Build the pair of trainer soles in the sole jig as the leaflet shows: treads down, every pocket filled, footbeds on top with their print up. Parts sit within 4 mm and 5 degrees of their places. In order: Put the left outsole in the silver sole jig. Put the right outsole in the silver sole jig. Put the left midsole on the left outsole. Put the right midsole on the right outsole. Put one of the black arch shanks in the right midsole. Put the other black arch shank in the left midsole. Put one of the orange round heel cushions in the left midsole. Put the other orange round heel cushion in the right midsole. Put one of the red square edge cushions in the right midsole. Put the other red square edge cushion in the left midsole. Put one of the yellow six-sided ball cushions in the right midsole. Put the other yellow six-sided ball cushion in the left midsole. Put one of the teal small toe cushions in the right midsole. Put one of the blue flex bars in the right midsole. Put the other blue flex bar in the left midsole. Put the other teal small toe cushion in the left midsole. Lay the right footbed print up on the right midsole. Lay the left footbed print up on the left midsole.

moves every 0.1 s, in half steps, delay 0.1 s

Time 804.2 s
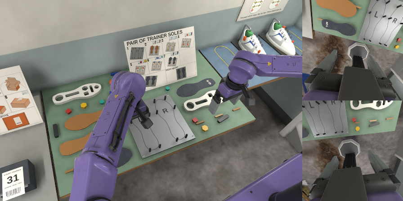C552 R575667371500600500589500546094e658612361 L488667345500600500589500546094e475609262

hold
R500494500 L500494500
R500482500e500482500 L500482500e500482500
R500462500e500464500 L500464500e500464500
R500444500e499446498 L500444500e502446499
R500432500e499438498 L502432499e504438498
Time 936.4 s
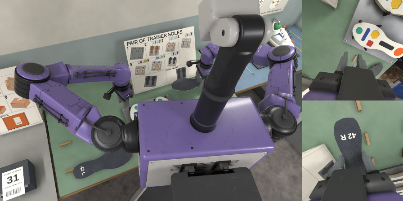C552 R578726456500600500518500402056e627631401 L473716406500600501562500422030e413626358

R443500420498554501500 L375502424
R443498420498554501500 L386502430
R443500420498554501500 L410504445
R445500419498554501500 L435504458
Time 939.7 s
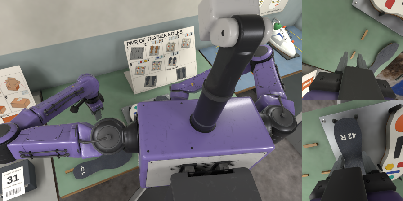C552 R538733398500600500408500461056e610636407 L445716389500600500562500422030e403644318

R500512500500500500512
hold
hold
hold
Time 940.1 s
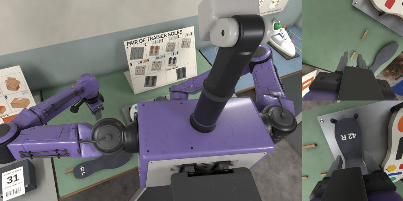C552 R538735398500600500408500461068e610638407 L445716389500600500562500422030e403644318

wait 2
R500492500
R500480500
R500460500
R500446500
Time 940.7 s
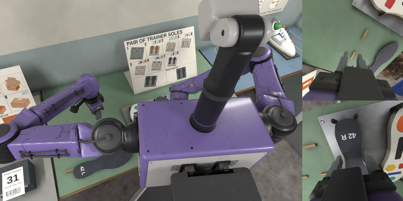C552 R538734398500600500408500461068e610637407 L445716389500600500562500422030e403644318

R500444500
R502454499
hold
R500486500
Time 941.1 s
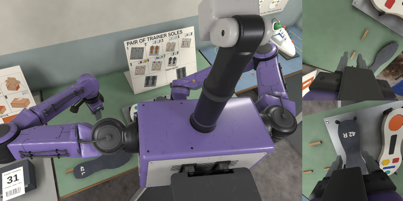C552 R538726398500600500408500461068e612633406 L445716389500600500562500422030e403644318

hold
R500498500
hold
hold
B497500500
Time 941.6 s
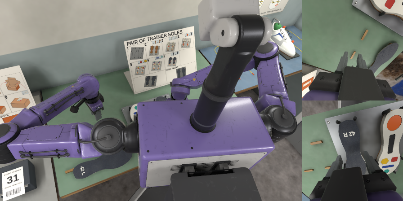C552 R538725398500600500408500461068e612632406 L445716389500600500562500422030e403644318

B487500500
B472500499
B457500499
B446500500
